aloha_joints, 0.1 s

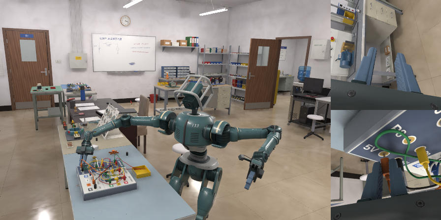R joints 86 71 -108 50 -37 54 108, 545 -574 76, 56 34 -76, -51 86 0, 12. L joints 76 122 -87 126 -111 10 124, 398 503 233, 94 0 -35, -34 -20 -92, 30. Torso joints 353. Base. Camera 1510 778 846, -80 -55 -23, -57 82 2
[1.334, 2.124, -1.517, 2.193, -1.938, 0.182, 2.172, 0.27, 1.508, 1.233, -1.877, 0.869, -0.638, 0.941, 1.887, 0.11, 0.353, 0.000, 0.000, 0.000]

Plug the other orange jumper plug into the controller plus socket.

[1.338, 2.122, -1.517, 2.193, -1.942, 0.186, 2.175, 0.27, 1.498, 1.228, -1.877, 0.863, -0.633, 0.938, 1.880, 0.00, 0.353, 0.000, 0.000, 0.000]
